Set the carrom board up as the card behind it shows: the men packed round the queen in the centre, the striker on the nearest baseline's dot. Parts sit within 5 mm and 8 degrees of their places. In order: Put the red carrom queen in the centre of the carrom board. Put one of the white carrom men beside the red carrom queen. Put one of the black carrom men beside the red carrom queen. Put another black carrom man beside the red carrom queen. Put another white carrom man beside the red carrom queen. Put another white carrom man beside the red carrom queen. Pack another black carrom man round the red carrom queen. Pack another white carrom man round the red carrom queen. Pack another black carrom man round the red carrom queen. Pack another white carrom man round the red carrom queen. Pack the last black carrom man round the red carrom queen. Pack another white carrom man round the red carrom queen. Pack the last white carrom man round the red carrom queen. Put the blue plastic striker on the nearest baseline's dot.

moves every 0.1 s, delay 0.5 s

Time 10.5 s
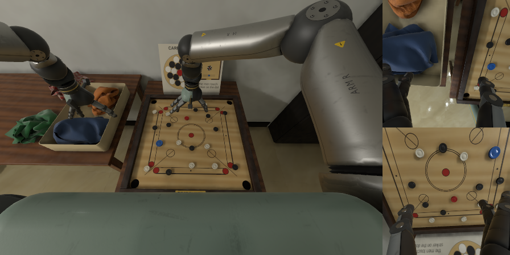C557 R502625360500600500400500500126t500424645i523603629m500574647r477603629e561527322 L394615342501600500600499500126t500576645i523398629m500426647r477398629e380504277 E500557

R497514506500503500500t500509500m500490500 L525520451490479492500t500491500m500511500
R497515506501503500500t500507499m500489499 L527522450490476490500t500493500m500511500
R497515506501503500500t500506499m500489499 L529524450490475489500t500494500m500511500
R497515506500503500500t500506500m500489500 L529525452492473489500t500494499m500511500e471546465
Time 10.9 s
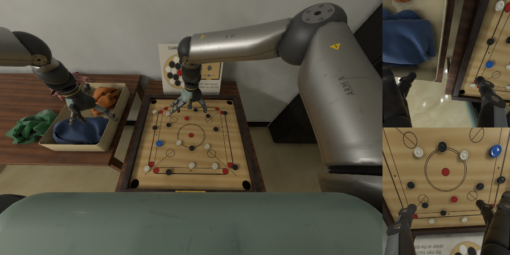C557 R502628361500600500400500502115t500432645i523603629m500565647r477603629e559529322 L398619333505600493599496513115t500567645i523398629m500435647r477398629e377507275 E500557

R498514506500503501500t500507500m500490497 L530525454493472489500t500493499m500511495e469559454
R499510504501502501500t500508500m500489492 L523518469496479491500t500492499m500511490e480551462
R500506502501502500500t500509500m500489488 L515511483498486495500t500492500m500511487e488540473
R501504502t500509497m500490487 L512508490499490497500t500491497m500510488e495531482
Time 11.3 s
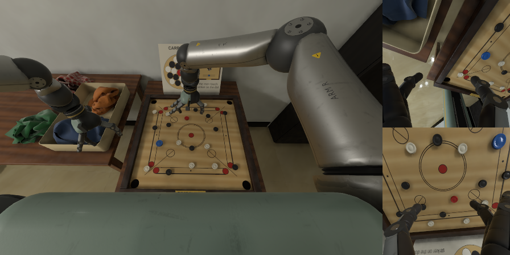C557 R500635365500600500400500506092t500442645i523603629m500552646r477603629e556535323 L410628312523596483587488547092t500558646i523398629m500448647r477398629e367518266 E500557

R501504502t500509494m500490491 L511507491499491497500t500491494m500510493e499499492
R500504501500501500500t500509491m500496496 L510507490499490497500t500491491m500504497e502474499
R500503501t500509489m500497499 L508507489500490497500t500491488m500503499
R500503500500501500500t500509489m500497500 L509507489500490497500t500490489m500502500
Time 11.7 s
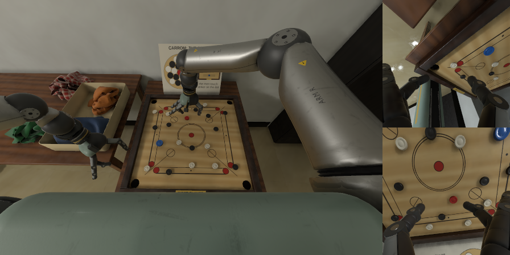C557 R499639367500600500401500510070t500449645i523603629m500537639r477603629e553538324 L421636299540591487565482574069t500550645i523398629m500464638r477398629e358541249 E500557

R499507502500502500500t500509492 L515513494500480497500t500490493m500502500
R498512505500503500500t500504500 L525521500500468496500t500498502m500503499
R497515506500503500500t500495504 L528520515500463498500t500506505m500501500
R497514506500503501500t500497500 L525514532500463502500t500503499
